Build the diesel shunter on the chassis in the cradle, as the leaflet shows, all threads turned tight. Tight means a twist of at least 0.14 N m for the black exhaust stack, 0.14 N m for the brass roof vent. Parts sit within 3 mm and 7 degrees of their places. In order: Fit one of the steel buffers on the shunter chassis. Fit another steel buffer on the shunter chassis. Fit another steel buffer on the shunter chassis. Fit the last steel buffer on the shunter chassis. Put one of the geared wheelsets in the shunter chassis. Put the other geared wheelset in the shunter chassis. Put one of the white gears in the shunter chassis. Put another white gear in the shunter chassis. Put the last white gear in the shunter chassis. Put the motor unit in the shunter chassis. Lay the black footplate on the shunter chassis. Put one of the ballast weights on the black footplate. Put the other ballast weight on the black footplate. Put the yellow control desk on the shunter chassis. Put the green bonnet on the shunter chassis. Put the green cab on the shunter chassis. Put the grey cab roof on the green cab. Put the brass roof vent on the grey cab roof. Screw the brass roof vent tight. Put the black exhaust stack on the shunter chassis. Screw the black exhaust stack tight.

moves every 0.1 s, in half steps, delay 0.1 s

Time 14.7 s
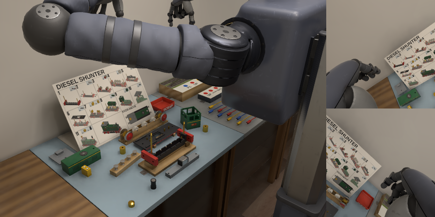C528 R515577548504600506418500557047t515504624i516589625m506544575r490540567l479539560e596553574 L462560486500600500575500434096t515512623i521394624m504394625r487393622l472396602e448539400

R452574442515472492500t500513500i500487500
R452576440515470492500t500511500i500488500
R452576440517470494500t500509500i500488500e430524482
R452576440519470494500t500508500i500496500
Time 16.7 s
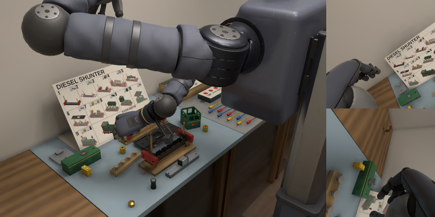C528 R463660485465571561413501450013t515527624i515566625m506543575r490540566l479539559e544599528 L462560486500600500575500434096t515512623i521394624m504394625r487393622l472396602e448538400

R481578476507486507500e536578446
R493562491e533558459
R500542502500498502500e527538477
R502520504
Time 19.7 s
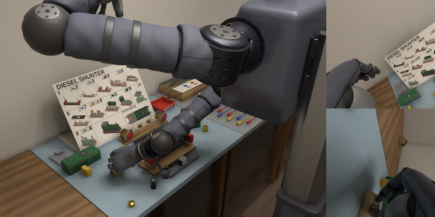C528 R459685481457567561418500443002t515534624i516559626m506543574r490540566l479539559e556618511 L462561486500600500575500434096t515512623i521394624m504394625r487393622l472396602e448539400

Rt500505498i500495498m500500498r500500499l500500499
Ri501495498m500500497r500500497l501500497
Rt500507498i501493498m500500497
Rm500500497r500500497
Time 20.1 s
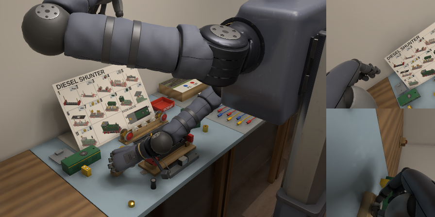C528 R459685481457567561418500443001t515535624i516558625m506544572r491540563l479539557e556618511 L462561486500600500575500434096t515512623i521394624m504394625r487393622l472396602e448539400

Rm500500497r500500497l500500498
Rt500505499i501495499m500500497l500500498
Rt500504499m500500497r499501498l500501498
hold
Rm500500499e491492505
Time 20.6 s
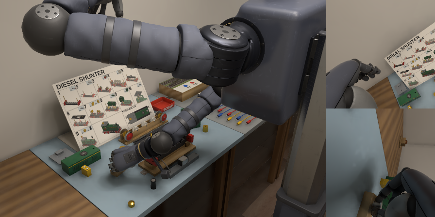C528 R459685481457567561418500443001t515535624i516558626m506544568r490541560l479540554e556618511 L462561486500600500575500434096t515512623i521394624m504394625r487393622l472396602e448539400

Re481482510
Re479480510
hold
hold
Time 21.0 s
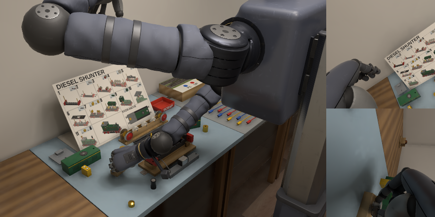C528 R459685481457567561418500443001t515535624i516558626m506544568r490541560l479540554e553615513 L462561486500600500575500434096t515512623i521394624m504394625r487393622l472396602e448538400

R502492500
R500482500e505504507
R500480500e507506505
R502484500e510506503
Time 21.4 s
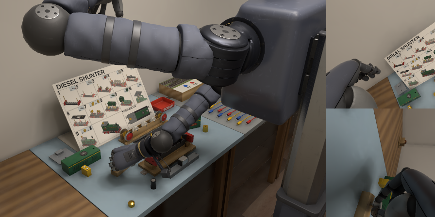C528 R459683481457567561418500443001t515535624i516558626m506544568r490541560l479540554e554616514 L462561486500600500575500434096t515512623i521394624m504394625r487393622l472396602e448539400

R500484500e508506503
R502482502500502500500e509506505
R509472511492508497500e516506516
R517464526483514492500e522502533
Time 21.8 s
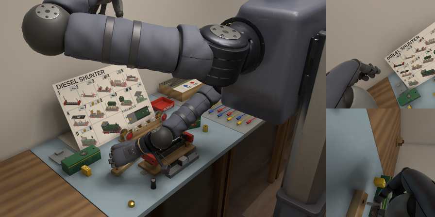C528 R459679481458568561417500444001t515535624i516558626m506544568r490541560l479540554e556617516 L462561486500600500575500434096t515512623i521394624m504394625r487393622l472396602e448539400

R529460546469524488500
R539458561459532487500
R551460564453536491500
R561464561450538494500t501506499
